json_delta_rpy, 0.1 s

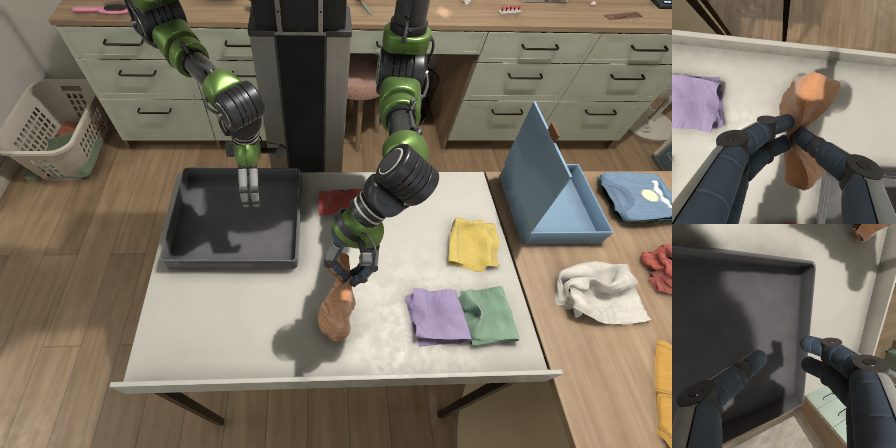R 271 -119 147, 47 -1 -88, 88 8 47, 33, tips 0 -26 146, 12 24 147, -12 24 147. L 508 103 205, 30 -1 -95, 0 -100 0, 0, tips 0 16 143, 12 1 146, -12 2 146. Base. Camera 828 35 868, -55 5 -83, 4 100 3

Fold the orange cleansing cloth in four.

{"left": {"position": {"x": -0.1, "y": 9.0, "z": -3.9}, "rotation": {"roll": 0.0, "pitch": 0.5, "yaw": 0.0}}}
